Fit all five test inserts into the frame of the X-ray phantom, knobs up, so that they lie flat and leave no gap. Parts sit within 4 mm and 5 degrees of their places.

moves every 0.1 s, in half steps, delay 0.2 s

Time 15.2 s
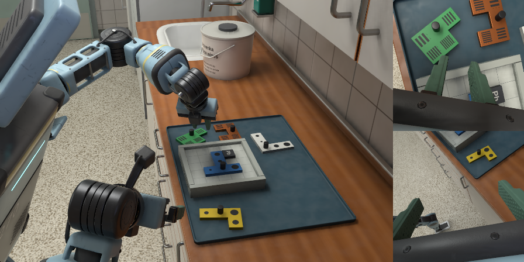C532 R478635403518563575596504474110e444659319 L502674540513587548597500474031e437619566

L478536554500504502500
L489522528
L496508509
hold
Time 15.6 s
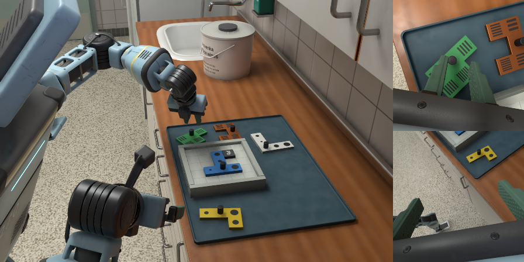C532 R478635403518563575596504474110e444659319 L496681556515588546595500469031e423626573

hold
L500522502
L499544504
L499550504500500498500
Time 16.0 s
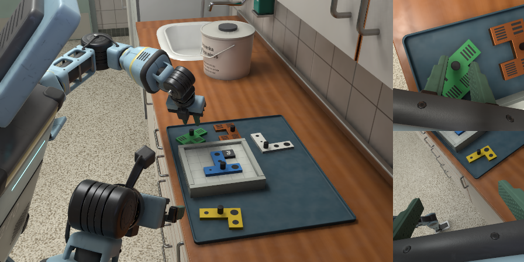C532 R478635403518563575596504474110e444659319 L495682557515588546595500469031e422626574

L501540502
L500522500
hold
hold
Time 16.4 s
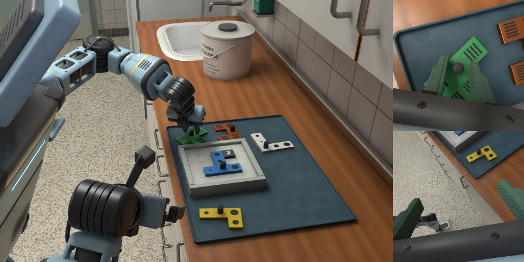C532 R478635403518563575596504474110e444659319 L495691558515587546595500469031e422628574

hold
L500500500500502500469
hold
hold
hold
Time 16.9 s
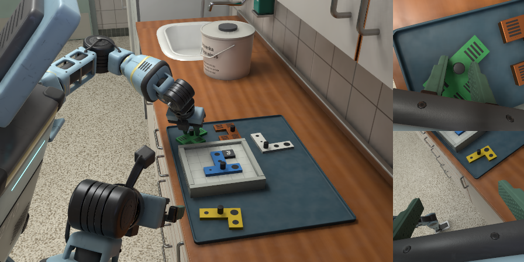C532 R478635403518563575596504474110e444659319 L495692558516587546595500468030e422628574

hold
hold
L500486500
L500460500
L500446500498508500500
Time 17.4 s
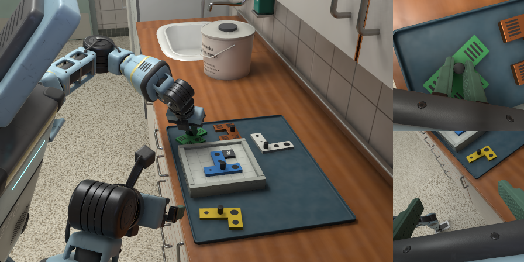C532 R478635403518563575596504474110e444659319 L495692558516587546595500468015e422628574

L500450498500522500500
L503460497500532500500
L503464495500536500500
L505468489500538500500
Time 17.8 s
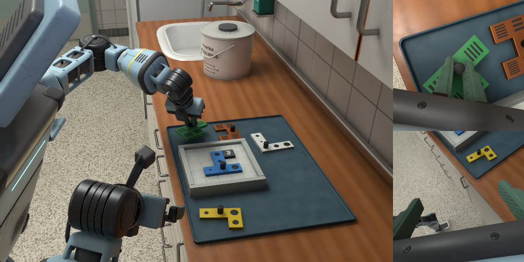C532 R478635403518563575596504474110e444659319 L495683558519588544592499461015e419627575

L504474483500538500500
L505480479500538500500
L508484475500538500500
L509490473500538500500
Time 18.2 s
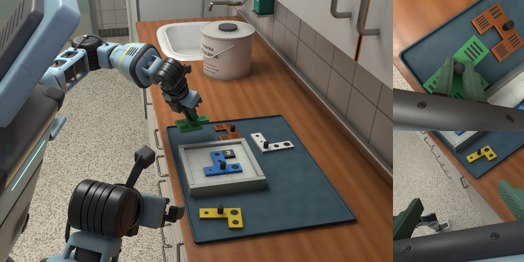C532 R478635403518563575596504474110e444659319 L496676555530588537578500437015e414628576

L509494471500538498500
L507498471500538500500
L507498471500538500500
L509500473500538500500
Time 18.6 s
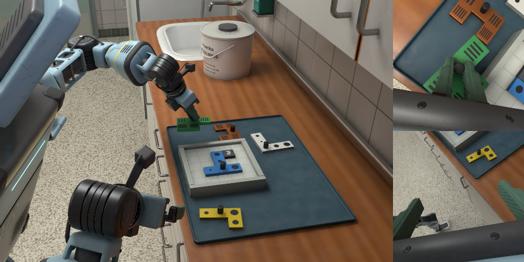C532 R478635403518563575596504474110e444659319 L498674550540587527557499418015e411629577

L509500473500538500500
L507500471500538500500
L507500471500536500500
L507500473500536500500
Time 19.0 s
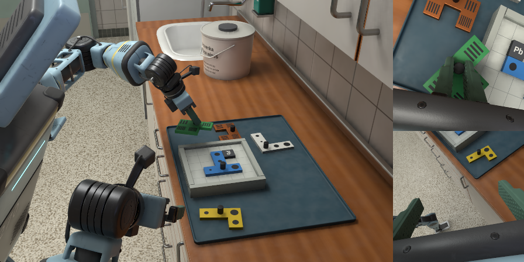C532 R478635403518563575596504474110e444659319 L499674544546588515531500405015e409629577

L507498473500538500500
L507498473500538500500
L507500471498538500500
L507500471498538500500
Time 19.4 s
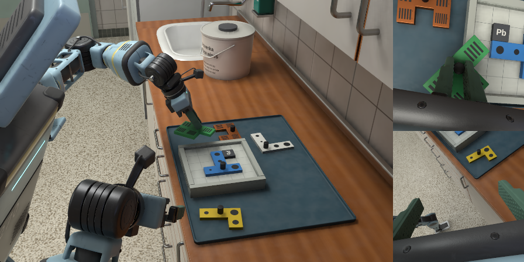C532 R478635403518563575596504474110e444659319 L501674537548588502504500400015e409629578

L507500471500538498500
L507502471500538498500
L506502468500538500500e517492498
L506502468500538500500e519490497
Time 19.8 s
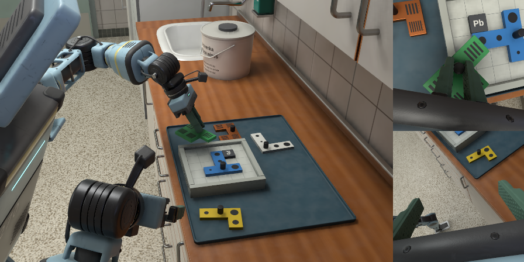C532 R478635403518563575596504474110e444659319 L502674531547587488476499403015e410629577

L508502469500538500500e524490496
L508506469500536500500e524492496
L508504467500536500500e526490494
L506504467500532500500
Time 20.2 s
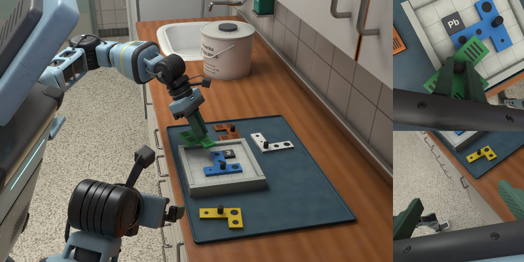C532 R478635403518563575596504474110e444659319 L504675525542587475449499414015e413628576

L506504468500524500500
L505504479500516500500
L502502490
hold
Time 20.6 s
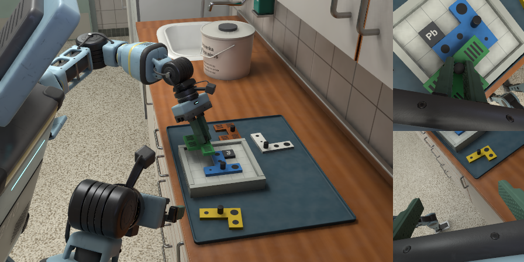C532 R478635403518563575596504474110e444659319 L505676518535587466431499428015e419626575

hold
hold
L498510501
L498522501
L498526501
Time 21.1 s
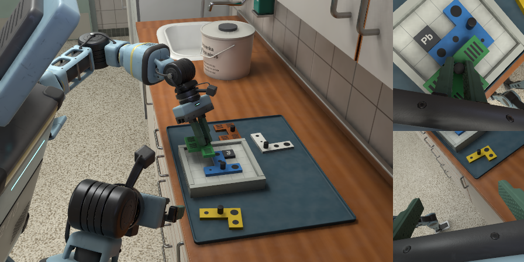C532 R478635403518563575596504474110e444659319 L506676516534587465429499430015e420626574

L498526500
L498522500
L500518500
L502514500
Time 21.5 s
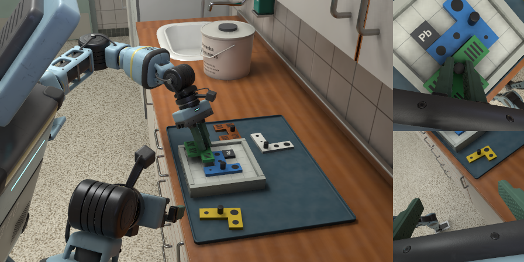C532 R478635403518563575596504474110e444659319 L505681517534587465429499430015e420627575

L500512500
L500510500
L500508500
L500506500
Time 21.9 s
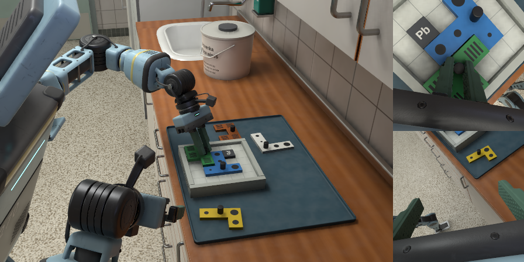C532 R478635403518563575596504474110e444659319 L505685516534587465429499430015e420627574

hold
hold
L500500500500500500516
hold
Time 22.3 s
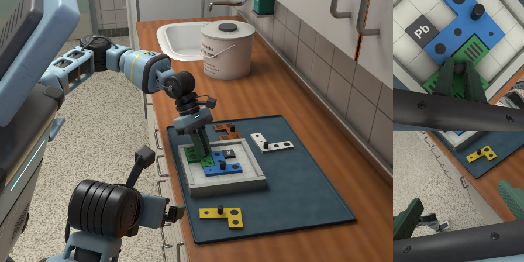C532 R478635403518563575596504474110e444659319 L505686516534587465429499430015e420628574

hold
hold
L500486500
L500460500500496498500
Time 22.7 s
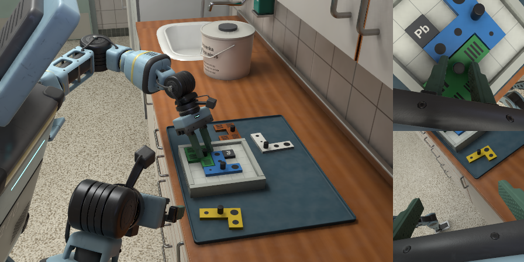C532 R478635403518563575596504474110e444659319 L505686517534587465429499430031e420628574

L518444509500488498500
L552448521498478500500
L582464533498470500500e546476483
L601484540499466498500e556476475
